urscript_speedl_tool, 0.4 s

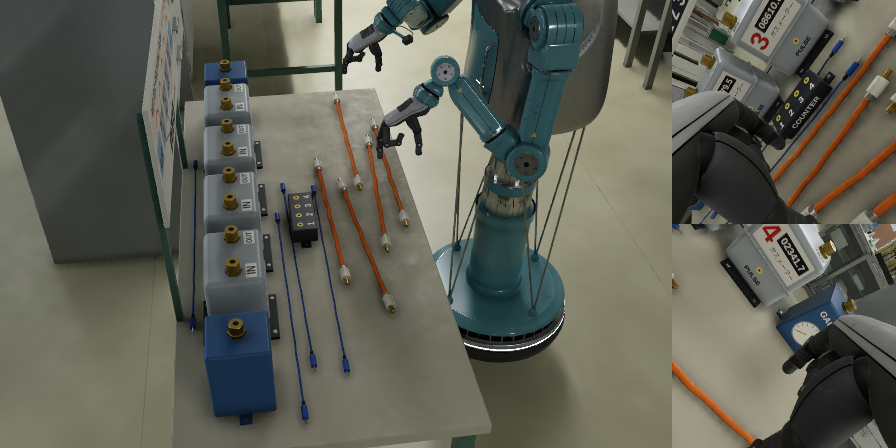R 62 1007 1917, -3 98 22, -99 0 -14, 54, tips 15 -1 124, 15 92 126, 6 44 74. L 143 1026 1532, 3 98 -22, 99 0 13, 54, tips 15 1 124, 15 -92 126, 6 -44 74. Base. Camera 1204, 0 63 78, 100 1 0

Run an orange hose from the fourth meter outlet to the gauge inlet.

speedl(in_tool([0.016, -0.078, 0.148, 0.00, -0.59, 0.02]), a=5) # right
rq_move(174) # right
set_thumb([0.000, 0.031, -0.042]) # right
set_index([0.003, -0.034, -0.045]) # right
set_middle([0.000, 0.000, 0.000]) # right
speedl(in_tool([-0.061, 0.025, 0.137, 0.01, -0.59, 0.01]), a=5) # left
rq_move(175) # left
set_thumb([0.000, -0.031, -0.042]) # left
set_index([0.003, 0.034, -0.042]) # left
set_middle([0.000, 0.000, 0.000]) # left
set_base([0.000, 0.000, 0.000])
